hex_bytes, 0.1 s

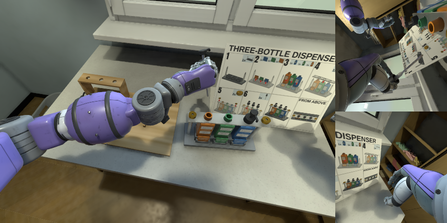R 459 331 227, 0 100 1, 95 0 33, 39, tips 15 20 124, 24 73 125, 7 74 126, -10 40 66. L 107 294 382, 25 12 96, -93 30 21, 13, tips 15 -28 124, 15 -66 126, 7 -45 62, -10 -43 56. Base. Head 3 54. Camera 573, 0 81 58, 100 0 0

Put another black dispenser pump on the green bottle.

80080080080080080099580080080080080080080080080080080080084172A76786976988FFFF800800800800800800800800800800800800800800800800800
